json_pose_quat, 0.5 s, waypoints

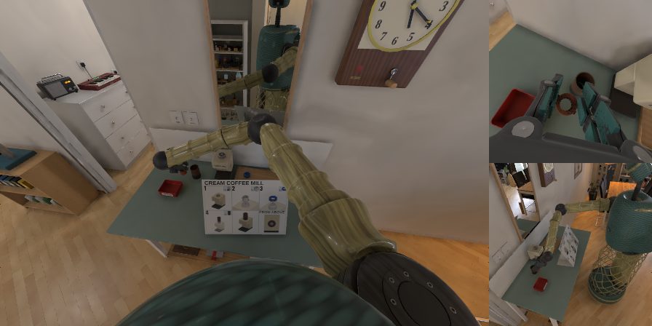R 904 69 927, 57 -23 -79, -36 -93 1, 37. Base. Head -21 44. Camera 127 -30 1625, 67 -26 -70, -36 -93 0
{"arm": {"position": [0.904, 0.069, 0.927], "rotation": [0.062, 0.930, -0.170, 0.320], "gripper": 0.037}, "base": [0.000, 0.000, 0.000], "head": [-0.372, 0.773]}

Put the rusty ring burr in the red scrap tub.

{"arm": {"position": [0.897, 0.161, 0.867], "rotation": [0.074, 0.920, -0.214, 0.319], "gripper": 0.028}, "head": [-0.370, 0.771]}
